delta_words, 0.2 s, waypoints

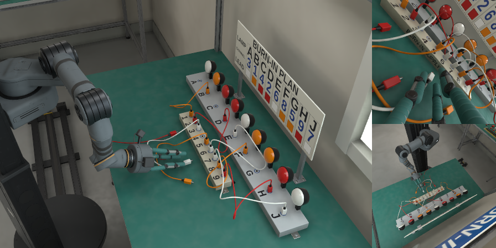R -39 1107 1007, 83 42 37, 38 -91 17, 30. Base. Camera 1945, -1 68 73, 100 2 0

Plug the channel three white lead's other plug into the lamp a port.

R right 8 down 6 away 2 tipaway 0 B500500500
